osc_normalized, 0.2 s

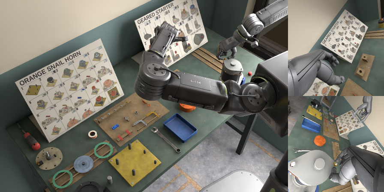R 438 -53 180, 0 -4 -100, 40 91 -4, 9, tips 14 24 91, 15 55 92, 5 36 60, -8 34 52, -18 32 48. L 532 238 272, 0 0 -100, -97 26 0, 37, tips 13 -14 105, 20 -64 105, 6 -64 106, -8 -34 55, -18 -32 50. Base. Camera -352 811 1164, 59 -32 -74, -49 -87 -1

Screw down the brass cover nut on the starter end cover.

[0.003, 0.009, -0.001, -0.007, 0.016, 0.461, 0.77, 0.000, 0.000, 0.000, 0.000, 0.000, 0.000, 0.000, 0.000, 0.011, 0.000, 0.003, 0.006, -0.001, 0.001, 0.007, 0.000, 0.003, -0.001, 0.000, 0.000, 0.000, 0.09, 0.000, 0.000, 0.000, 0.000, 0.000, 0.000, 0.000, 0.000, 0.000, 0.000, 0.000, 0.000, 0.000, 0.000, 0.000, 0.000, 0.000, 0.000]
